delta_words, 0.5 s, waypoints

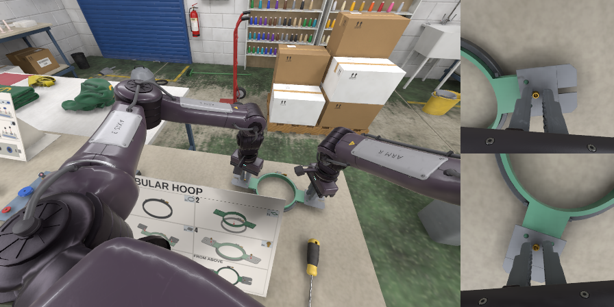R 298 581 346, -1 100 0, -11 0 99, 13. L 58 583 424, -1 100 0, -87 -1 50, 13. Base. Head 34 46. Camera 624, 0 72 69, 100 0 0

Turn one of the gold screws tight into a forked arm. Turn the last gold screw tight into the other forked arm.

R right 1 down 5 near 1 tipaway 0 L right 2 down 3 near 1 tipaway 0 B500500500
